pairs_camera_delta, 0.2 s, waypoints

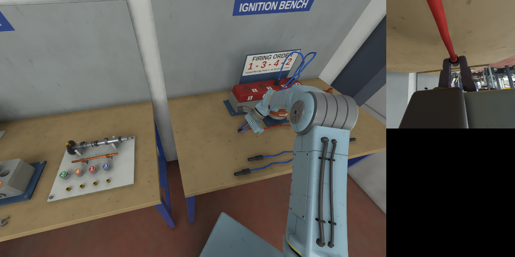R 240 -1 769, -54 62 57, 23 76 -61, 15. Base. Camera 631, 0 -65 -76

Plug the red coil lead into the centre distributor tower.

position x=+15 y=-11 z=-46 rotation rx=+7.0 ry=-0.4 rz=-3.6 grip=-15
